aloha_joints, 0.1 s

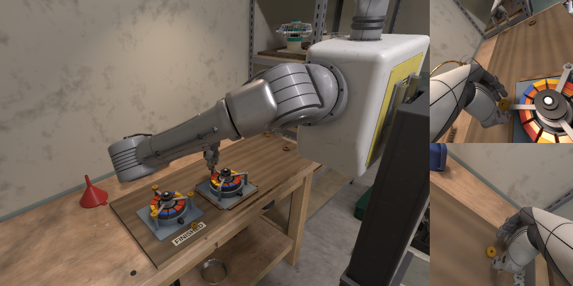R joints 32 70 -67 93 30 -30 64, 633 -464 70, 1 1 -100, 100 0 1, 38, tips 14 23 134, 26 78 135, 7 78 136, -11 43 71. L joints 51 46 -80 113 43 -43 27, 546 52 104, -2 1 -100, -48 88 1, 28, tips 15 -29 134, 26 -72 136, 7 -72 136, -11 -43 71. Torso joints 933. Base. Camera -173 654 709, 67 -58 -47, -67 -74 -4
[0.883, 0.809, -1.396, 1.974, 0.744, -0.742, 0.464, 0.27, 0.015, -0.029, 0.134, 0.026, -0.072, 0.136, 0.007, -0.072, 0.136, -0.011, -0.043, 0.071, 0.564, 1.217, -1.172, 1.617, 0.521, -0.530, 1.115, 0.37, 0.014, 0.023, 0.134, 0.026, 0.078, 0.135, 0.007, 0.078, 0.136, -0.011, 0.043, 0.071, 0.933, 0.000, 0.000, 0.000]

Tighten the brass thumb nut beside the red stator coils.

[0.687, 0.703, -1.246, 2.018, 0.352, -1.073, 0.927, 0.27, 0.015, -0.028, 0.134, 0.026, -0.072, 0.136, 0.007, -0.072, 0.135, -0.011, -0.043, 0.071, 0.565, 1.216, -1.173, 1.614, 0.522, -0.528, 1.114, 0.37, 0.014, 0.023, 0.134, 0.026, 0.078, 0.135, 0.007, 0.078, 0.136, -0.011, 0.043, 0.071, 0.933, 0.000, 0.000, 0.000]
